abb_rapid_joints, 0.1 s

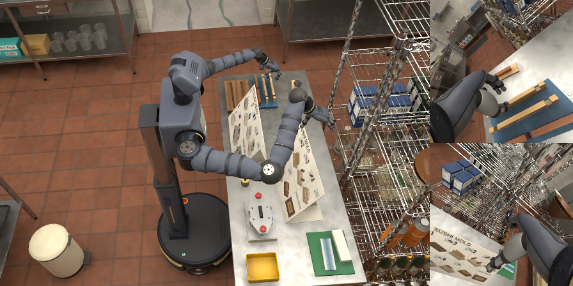R joints 95 25 -67 90 -119 97 -123, 607 -84 488, 0 0 -100, 100 0 0, 96, tips 15 -12 123, 21 106 124, 4 106 125, -13 107 122, -28 104 102. L joints 15 53 2 65 64 -57 -24, 533 594 126, 0 -1 -100, -100 -1 0, 25, tips 15 -27 124, 24 -67 125, 7 -67 125, -9 -41 66, -21 -39 60. Torso joints 896. Base. Camera 196 -1121 1758, -2 61 -79, 100 -4 -5
T_ROB_R: MoveAbsJ [95.1,25.4,-67.3,90.2,-118.7,97.0,-122.8], vmax, fine, tool0;
T_ROB_R: g_MoveTo 96.0;
T_ROB_R: Set_thumb [15.0,-12.0,123.1];
T_ROB_R: Set_index [21.1,105.6,124.2];
T_ROB_R: Set_middle [4.0,106.3,125.3];
T_ROB_R: Set_ring [-12.5,106.7,121.6];
T_ROB_R: Set_little [-28.1,104.4,102.2];
T_ROB_L: MoveAbsJ [15.5,52.6,1.6,65.4,63.7,-56.7,-23.6], vmax, fine, tool0;
T_ROB_L: g_MoveTo 24.9;
T_ROB_L: Set_thumb [15.1,-27.1,124.2];
T_ROB_L: Set_index [23.7,-67.0,125.2];
T_ROB_L: Set_middle [6.6,-67.0,125.0];
T_ROB_L: Set_ring [-9.5,-40.7,66.0];
T_ROB_L: Set_little [-21.4,-39.2,59.6];
Set_torso [895.5];
Set_base [0.0,0.0,0.0];

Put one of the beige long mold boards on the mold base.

T_ROB_R: MoveAbsJ [95.1,25.4,-67.2,90.2,-118.7,97.0,-122.8], vmax, fine, tool0;
T_ROB_L: MoveAbsJ [16.5,50.5,0.8,61.0,63.7,-53.7,-27.1], vmax, fine, tool0;
T_ROB_L: g_MoveTo 25.0;
T_ROB_L: Set_thumb [15.1,-26.9,124.2];
T_ROB_L: Set_index [23.8,-67.2,125.2];
T_ROB_L: Set_middle [6.8,-67.1,125.2];
T_ROB_L: Set_little [-21.1,-38.5,59.6];
Set_base [-0.1,0.0,0.0];
